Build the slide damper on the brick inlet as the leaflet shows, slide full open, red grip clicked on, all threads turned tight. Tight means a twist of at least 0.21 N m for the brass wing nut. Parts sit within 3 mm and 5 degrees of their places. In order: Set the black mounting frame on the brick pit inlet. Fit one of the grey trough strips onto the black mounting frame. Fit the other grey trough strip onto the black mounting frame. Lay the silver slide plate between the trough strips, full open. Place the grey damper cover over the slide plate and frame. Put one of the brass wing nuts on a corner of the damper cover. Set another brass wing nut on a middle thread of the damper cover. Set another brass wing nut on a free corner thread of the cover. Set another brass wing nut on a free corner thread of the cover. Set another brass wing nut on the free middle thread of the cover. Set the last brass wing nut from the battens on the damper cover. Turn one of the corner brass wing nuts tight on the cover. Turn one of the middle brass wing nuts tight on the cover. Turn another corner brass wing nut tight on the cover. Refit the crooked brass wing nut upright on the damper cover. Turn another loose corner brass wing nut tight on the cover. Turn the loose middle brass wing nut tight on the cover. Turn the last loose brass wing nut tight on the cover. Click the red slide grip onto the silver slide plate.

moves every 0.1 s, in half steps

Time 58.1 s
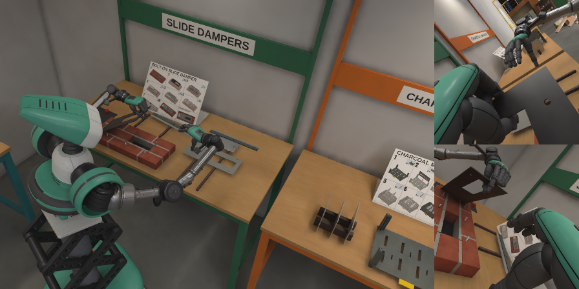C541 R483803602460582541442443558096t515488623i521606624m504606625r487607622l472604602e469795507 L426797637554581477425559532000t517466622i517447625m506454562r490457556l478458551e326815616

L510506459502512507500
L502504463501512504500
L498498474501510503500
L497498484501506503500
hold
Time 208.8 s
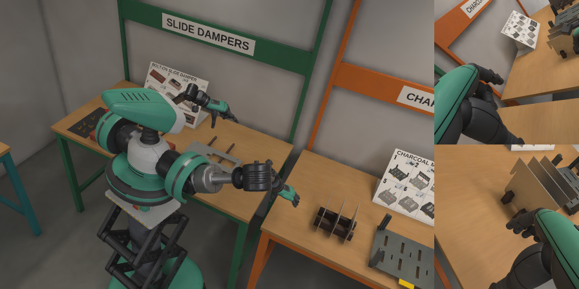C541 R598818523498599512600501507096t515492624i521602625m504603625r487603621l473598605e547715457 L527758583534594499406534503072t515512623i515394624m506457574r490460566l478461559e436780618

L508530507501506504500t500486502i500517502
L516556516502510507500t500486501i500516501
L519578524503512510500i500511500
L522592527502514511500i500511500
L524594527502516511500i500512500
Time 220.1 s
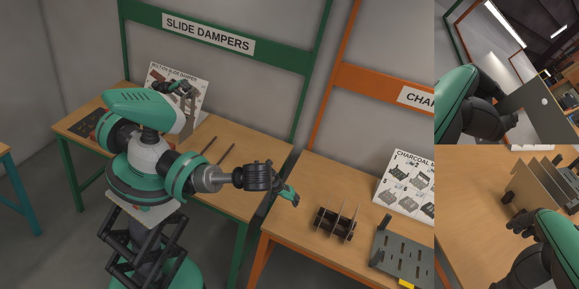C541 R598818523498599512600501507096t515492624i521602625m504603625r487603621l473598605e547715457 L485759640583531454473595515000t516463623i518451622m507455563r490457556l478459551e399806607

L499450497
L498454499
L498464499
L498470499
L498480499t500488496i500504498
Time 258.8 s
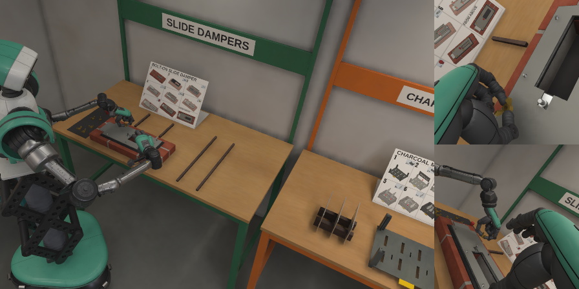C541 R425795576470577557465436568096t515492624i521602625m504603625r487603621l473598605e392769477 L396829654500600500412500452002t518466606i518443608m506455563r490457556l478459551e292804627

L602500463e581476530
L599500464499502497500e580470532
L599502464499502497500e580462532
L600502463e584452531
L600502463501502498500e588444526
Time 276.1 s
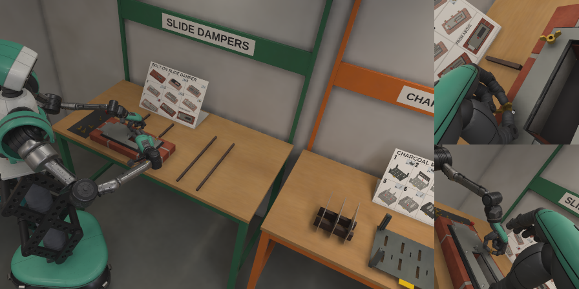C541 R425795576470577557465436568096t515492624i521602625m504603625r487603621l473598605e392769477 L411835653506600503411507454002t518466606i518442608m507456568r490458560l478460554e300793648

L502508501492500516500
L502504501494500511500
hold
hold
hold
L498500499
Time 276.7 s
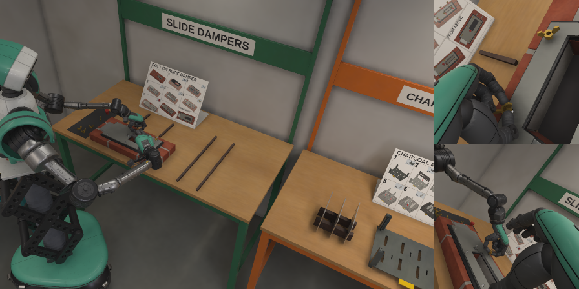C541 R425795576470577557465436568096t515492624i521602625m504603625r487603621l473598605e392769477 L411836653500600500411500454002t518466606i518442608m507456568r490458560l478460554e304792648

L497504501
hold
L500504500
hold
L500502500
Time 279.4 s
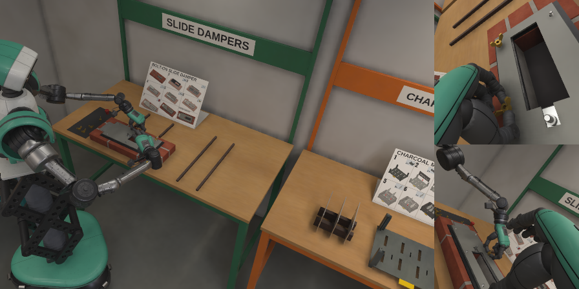C541 R425795576470577557465436568096t515492624i521602625m504603625r487603621l473598605e392769477 L411837653500600500404500529004t519466606i519441609m507455563r490457557l478458551e305784657

Lt500503501i500498500
Lt500504500i500496500
Lt499506500i499493500m500501505r500500502l501502503
Lt499504500i499494499m500502507r500502506l500501503
Lt499502500m500502507l501502505
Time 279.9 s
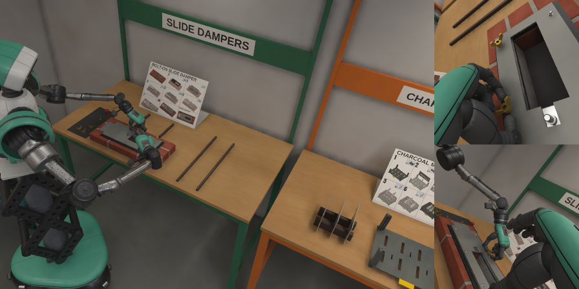C541 R425795576470577557465436568096t515492624i521602625m504603625r487603621l473598605e392769477 L411837653500600500404500529013t518473606i518433608m507456568r490459560l478460554e305784657

Lt499500500m500500506r500500502l500500503
Lt499500500m500500504r500500502l500500503
L498498499m499500503r500500502l500500502
hold
Lm500500501r500500502l501500501
Ll501500501
hold
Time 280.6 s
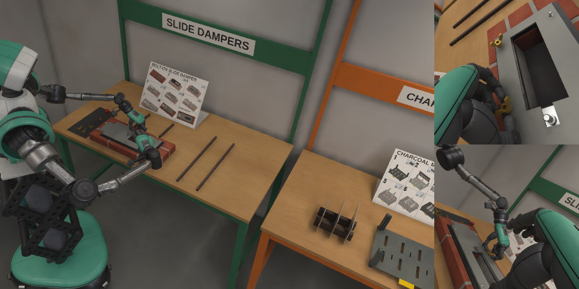C541 R425795576470577557465436568096t515492624i521602625m504603625r487603621l473598605e392769477 L411837653500600500404500529014t517473607i518433608m506457574r490459565l479460559e305784657

Lr500501501
L500490500l500501501
L500476500
L490464503500504500500
L475462506500512500500
L451472513500522500500
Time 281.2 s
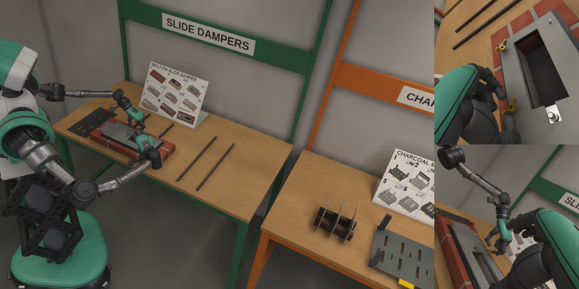C541 R426795576470577557465436568096t515492624i521602625m504603625r487603621l473598605e392769477 L408831654500600500405500532014t517473607i518433608m506457574r490460566l478461560e302782660

L428484519500530500500
L416490524498536499500
L409492524497538501500
L409492526499538502500
L409494526499538502500
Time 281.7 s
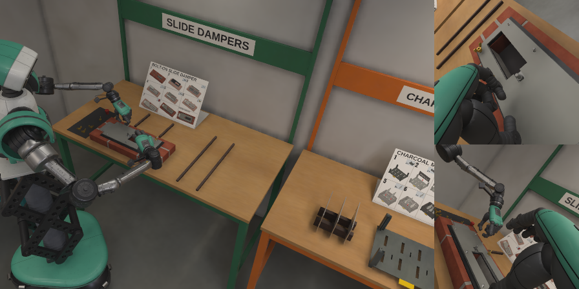C541 R425795576470577557465436568096t515492624i521602625m504603625r487603621l473598605e392769477 L387827660500600501420500560014t517473607i518433608m506457574r490460566l478461560e286777667

L411496524497538501500
L411496524497538501500
L409498526499538502500
L409500526499538502500
L409502524499540502500
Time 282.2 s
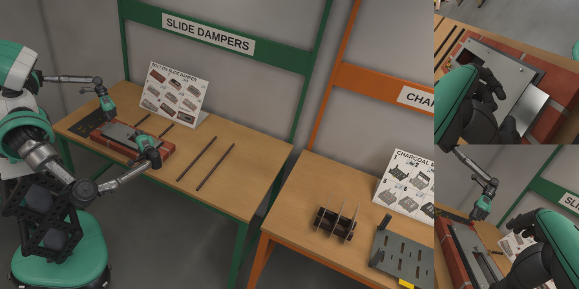C541 R425795576470577557465436568096t515492624i521602625m504603625r487603621l473598605e392769477 L363827666500600500445500583014t517473607i518433608m506457574r490460566l478461560e272768670

L411502524499540502500
L411504526499538502500
L409510526499538502500
L426534519500530500500
L451566513498520499500
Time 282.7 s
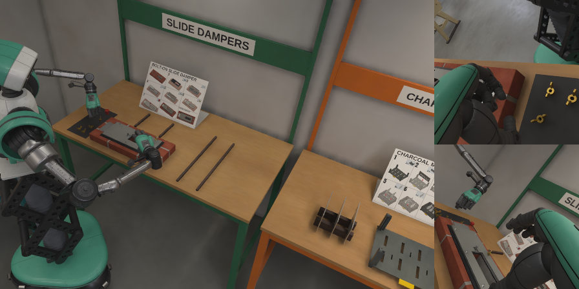C541 R425795576470577557465436568096t515492624i521602625m504603625r487603621l473598605e392769477 L341830672501600501475500597014t517473607i518433608m506457574r490460566l478461560e263759672

L477572507499510502500
L493556502
L500530500
hold
L498500499500500500500
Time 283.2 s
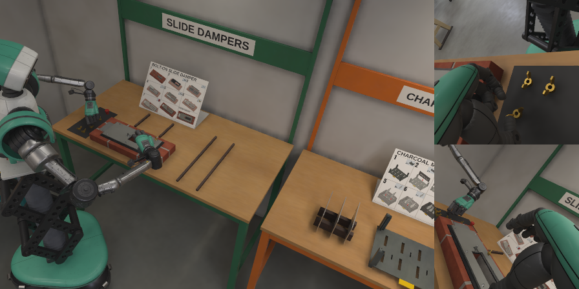C541 R425795576470577557465436568096t515492624i521602625m504603625r487603621l473598605e392769477 L338842673500600500480500598014t517473607i518433608m506457574r490460566l478461560e264765670

hold
L500500500
L502508501
L501520503
L501528503
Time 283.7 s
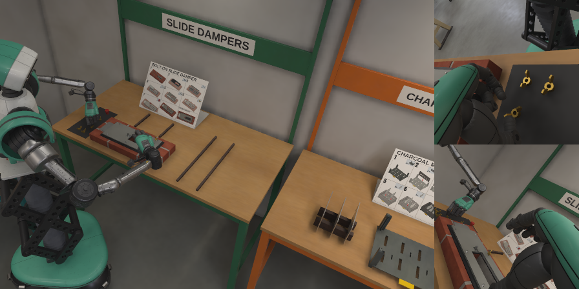C541 R425795576470577557465436568096t515492624i521602625m504603625r487603621l473598605e392769477 L338844673500600500480500598014t517473607i518433608m506457574r490460566l478461560e265767669

L501532503500498500500
L502530501
L500522500
L500512500
hold
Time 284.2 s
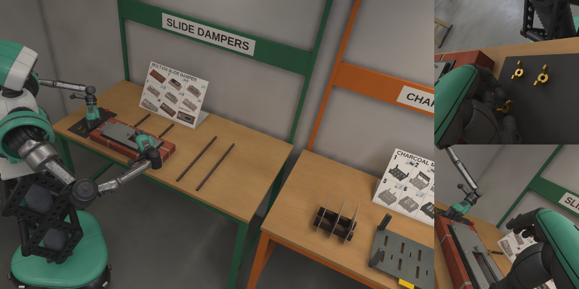C541 R425795576470577557465436568096t515492624i521602625m504603625r487603621l473598605e392769477 L338851673500600500479500598014t517473607i518433608m506457574r490460566l478461560e267771668

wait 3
L498500499
L498502499
L500502500t500499500i500501500
Lt500495500i500505500
hold
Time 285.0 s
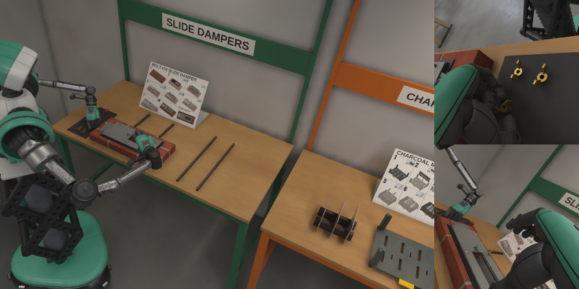C541 R425795576470577557465436568096t515492624i521602625m504603625r487603621l473598605e392769477 L338851673500600500479500598011t517472607i518434608m506457574r490460566l478461560e267771668

Li500505500
Li500505500
Lt500499500i500505500
Lt500498500i500505500
Lt500497500i500499500
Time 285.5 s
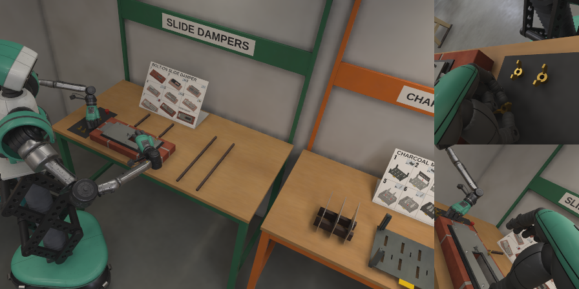C541 R425795576470577557465436568096t515492624i521602625m504603625r487603621l473598605e392769477 L338851673500600500479500598004t517468607i518441608m507457574r490460566l478461560e267771668

Lt500497500
L500502500t500501499i500502499
Lt501499498i501506498m500500499r500500499l501499498
Lt500497498i501507498m500500497r500500497
Lm500500497l501499497
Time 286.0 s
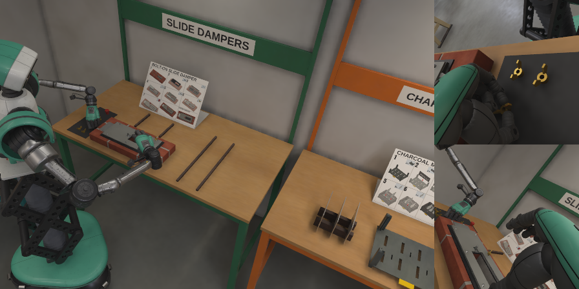C541 R425795576470577557465436568096t515492624i521602625m504603625r487603621l473598605e392769477 L338851673500600500479500598002t518467606i518443608m507457572r490460565l479460558e267771668

Lt501495498m500500497r500500497
Lm500500497r500500497l501500498
L500500500t501496498m500500497l500500498
Lt500496498m500500497r500500497l500500498
Li501504498m500500497l500500498
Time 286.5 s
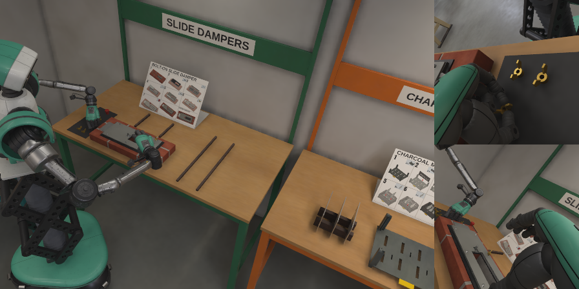C541 R425795576470577557465436568096t515492624i521602625m504603625r487603621l473598605e392769477 L338851673500600500479500598002t518466606i518443608m507457567r490460561l479460555e267771668

L500494500r500499498l500499498
L500488500m500499498
L500484500r500499499l500499499
L500480500
L500460500r500499499
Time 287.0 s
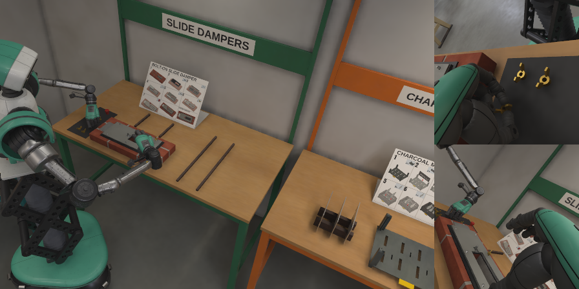C541 R425795576470577557465436568096t515492624i521602625m504603625r487603621l473598605e392769477 L338848673500600500479500598002t517466606i519443608m507456565r490459558l478459553e266769668

L500436500
L504420499500494500500r500499499l500500499
L511414498500486500500r500499499
L522434497500474500500m500499499
L528468497500466500500r500499499
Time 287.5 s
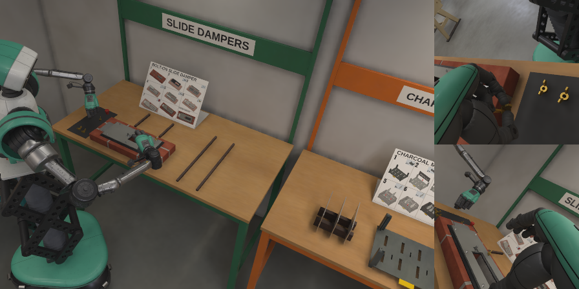C541 R425795576470577557465436568096t515492624i521602625m504603625r487603621l473598605e392769477 L340829673500600501469499595002t517466606i519443608m507455564r490458557l478459552e261758672

L533490497498462499500m500500499l500499499
L532496498498460499500m500500499
L532496498500460500500
L533498497500462500500
L534498495501462498500
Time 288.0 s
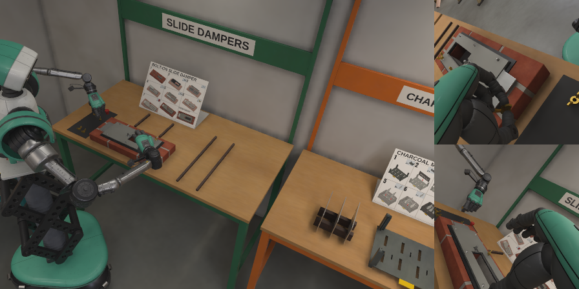C541 R425795576470577557465436568096t515492624i521602625m504603625r487603621l473598605e392769477 L349828672499600500438500578003t517466606i519443608m507455563r490457556l478458551e260757672

L533498497501460498500
L533496497500460500500
L533498497500460500500
L533498497501462498500
L533498497501462498500
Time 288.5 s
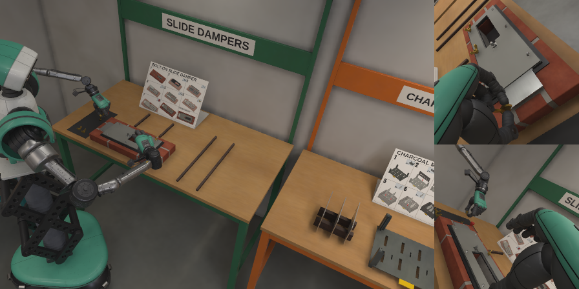C541 R425795576470577557465436568096t515492624i521602625m504603625r487603621l473598605e392769477 L358827671500600500414500551003t517466606i519443608m507455563r490457556l478458551e260756672

L533498497500460500500
L533500497500460500500
L534500495502460501500
L533500497502460501500
L533500497501460498500
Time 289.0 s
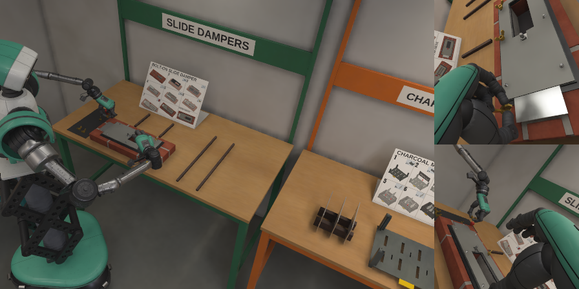C541 R425795576470577557465436568096t515492624i521602625m504603625r487603621l473598605e392769477 L367827670499600500401499517003t517466606i519443608m507455563r490457556l478458551e262760671

L533500497501460498500
L534500495500460500500
L533500497500460500500
L533502497500460500500
L533502497502460501500
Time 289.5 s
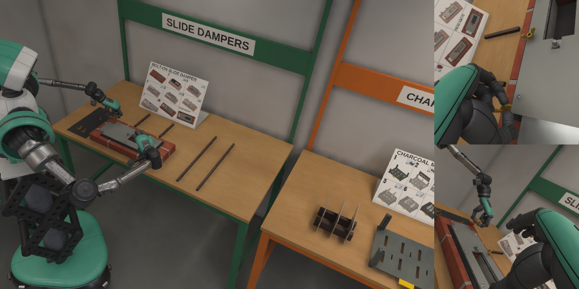C541 R425795576470577557465436568096t515492624i521602625m504603625r487603621l473598605e392769477 L375828670500600500401500484003t517466606i519443608m507455563r490457556l478458551e267771668

L531504496502462501500
L531508496500464500500
L522518497500472500500
L511528498502486501500
L504524499502494501500
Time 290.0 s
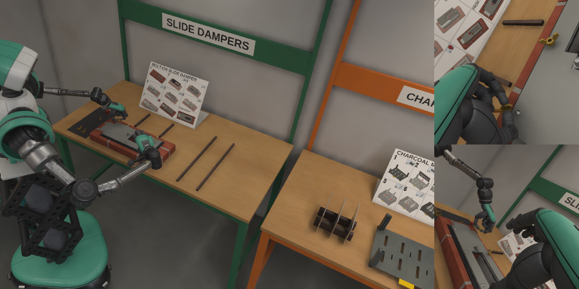C541 R425795576470577557465436568096t515492624i521602625m504603625r487603621l473598605e392769477 L382831669500600500411500455003t517466606i519443608m507455563r490457556l478458551e275781662

L500512500
hold
hold
L499506496
L500512494
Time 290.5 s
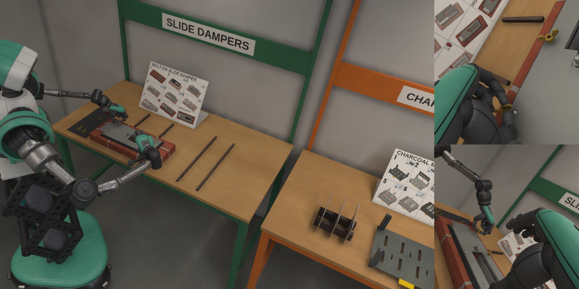C541 R425795576470577557465436568096t515492624i521602625m504603625r487603621l473598605e392769477 L382834669500600500411500454003t517466606i519443608m507455563r490457556l478458551e275782661

hold
hold
hold
L498500499
L499502497t502496498i501505497
L501504498
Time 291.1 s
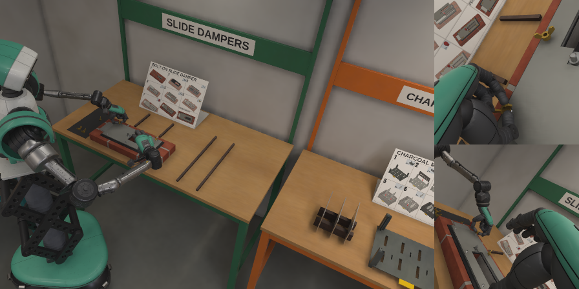C541 R425795576470577557465436568096t515492624i521602625m504603625r487603621l473598605e392769477 L382835668500600500411500454003t518466606i519443608m507455563r490457556l478458551e275783660

L500504500
L500502500
L498502499
L498502499
L500502500
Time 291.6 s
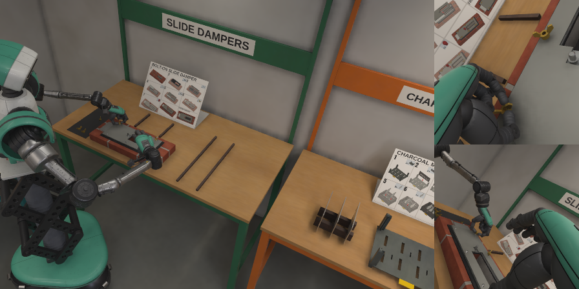C541 R425795576470577557465436568096t515492624i521602625m504603625r487603621l473598605e392769477 L382836668500600500411500454003t519466606i519443608m507455563r490457556l478458551e275783660

L500504500
Lt499497499
hold
hold
L500504500500524500500t499496498
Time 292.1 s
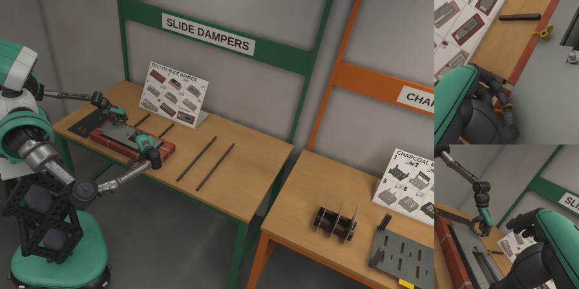C541 R425795576470577557465436568096t515492624i521602625m504603625r487603621l473598605e392769477 L382836668500600500410500456003t518467606i519443607m507455563r490457556l478458551e275783660

L498504499498564499500
L496502501498594499500
L497500503500604500500
L499500504499582497500
L499498502499542497500
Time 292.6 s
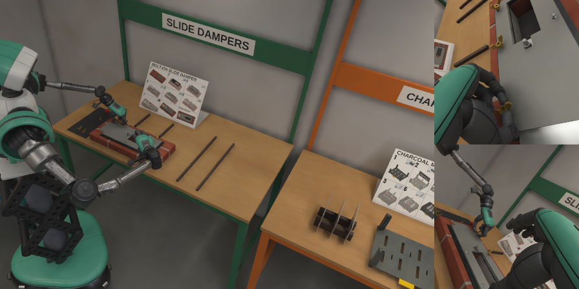C541 R425795576470577557465436568096t515492624i521602625m504603625r487603621l473598605e392769477 L382836668500600500404500527002t518466606i519443607m507455563r490457556l478458551e277773668

hold
hold
L500500500
Lt500499500i500502499
Lt501500500i500501500
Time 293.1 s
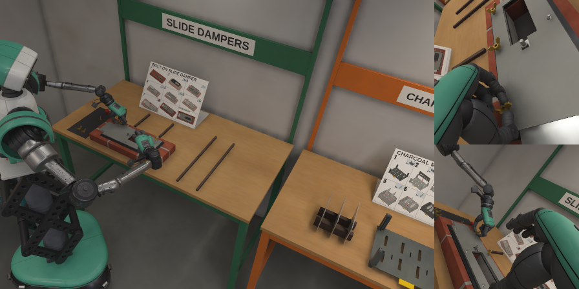C541 R425795576470577557465436568096t515492624i521602625m504603625r487603621l473598605e392769477 L382836668500600500404500529002t518466606i519443608m507455563r490457556l478458551e277773668

Lt500501500i500499500
Lt500502500i500498500
Lt500503500i500497500
Lt500503500i500497500
Lt499506501i499492500m500501504r500501502l501502502
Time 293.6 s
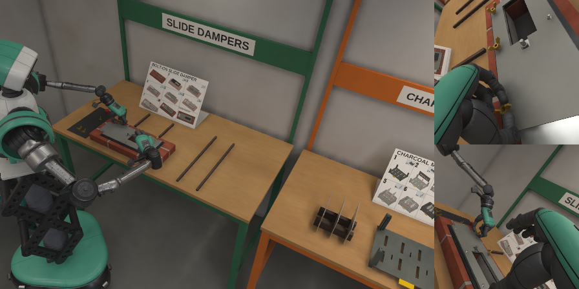C541 R425795576470577557465436568096t515492624i521602625m504603625r487603621l473598605e392769477 L382836668500600500404500529007t518469606i519439608m507455563r490457556l478458551e277773668

Lt499504501m500501506r500503504l500501503
Lm500500506r500502506l501502505
Lm500500506r500501503
Lm500501505r500500502
L500498500m500501504r500500502l500500502
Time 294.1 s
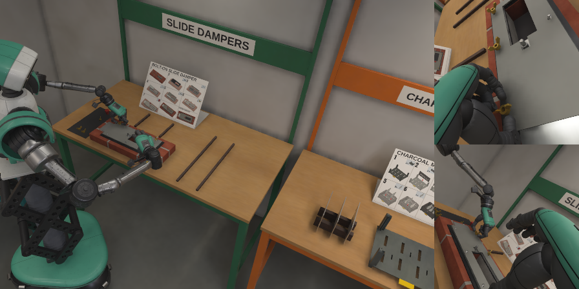C541 R425795576470577557465436568096t515492624i521602625m504603625r487603621l473598605e392769477 L382836668500600500404500529013t517473607i518433608m507456573r490460562l479460556e277773668

hold
Li499500500r500500502l500500502
Lr500500502
Lr500500502l500500501
Ll500500501
L500490500
L500476500
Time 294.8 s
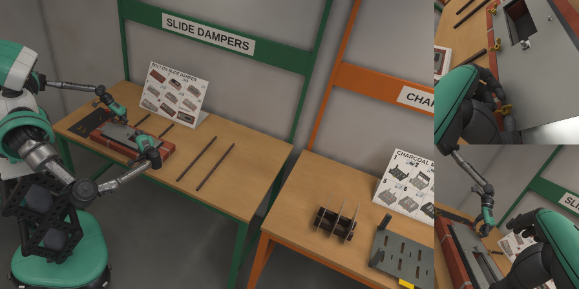C541 R425795576470577557465436568096t515492624i521602625m504603625r487603621l473598605e392769477 L382835668500600500404500529013t517473607i517433608m507457574r490460566l478460559e277773668

L492466506500498500500
L478462516500494500500
L455468531500488500500
L430478550498480499500
L415486564498476499500
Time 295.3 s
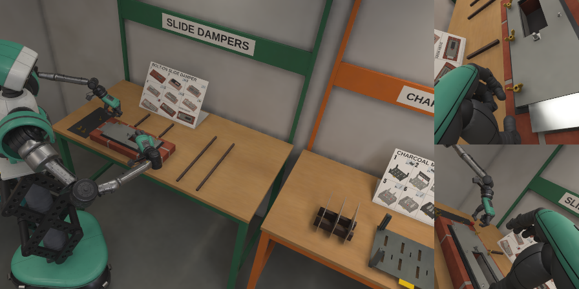C541 R426795576470577557465436568096t515492624i521602625m504603625r487603621l473598605e392769477 L373828674500600500402500520013t517473607i517433608m507457574r490460566l478460559e268763672

L411492569499476502500
L411498567499474502500
L412506565500474500500
L425528557500478500500
L448560541502486501500
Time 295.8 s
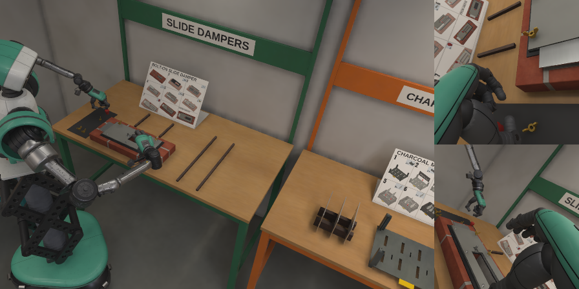C541 R425795576470577557465436568096t515492624i521602625m504603625r487603621l473598605e392769477 L349831692500600500400500497013t517473607i517433608m507457574r490460566l478460559e258735675

L471572522499492502500
L487562508
L497536501
L501514498
hold
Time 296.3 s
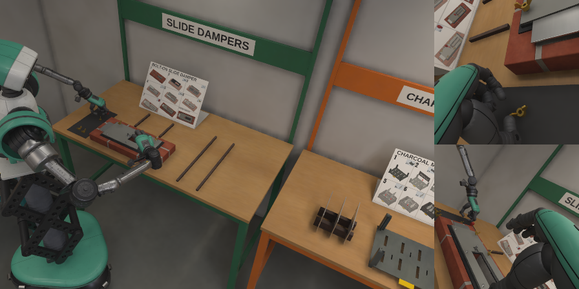C541 R425795576470577557465436568096t515492624i521602625m504603625r487603621l473598605e392769477 L347842693500600499400500494013t517473607i517433608m507457574r490460566l478460559e257745673

hold
hold
L499512497500498500500
L499524496500496500500
L500534494
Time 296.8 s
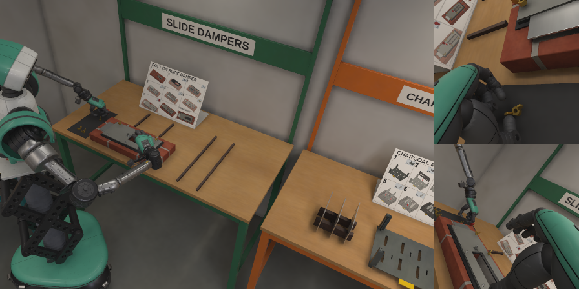C541 R425795576470577557465436568096t515492624i521602625m504603625r487603621l473598605e392769477 L347845693500600499400500493013t517473607i517433608m507457574r490460566l478460559e257748673

L499538496503498499500
L499532497
L500520500
L500510500
hold
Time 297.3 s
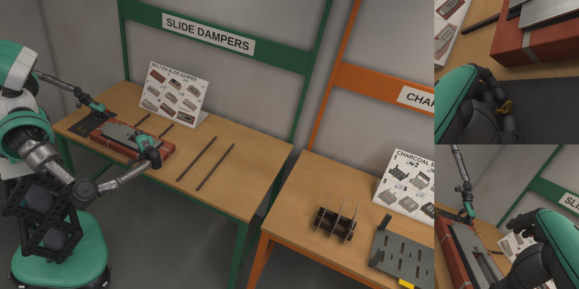C541 R425795576470577557465436568096t515492624i521602625m504603625r487603621l473598605e392769477 L347851693500600501400500492013t517473607i517433608m507457573r490460566l478460559e257754671

Lm499500501
hold
hold
Lm500499502
hold
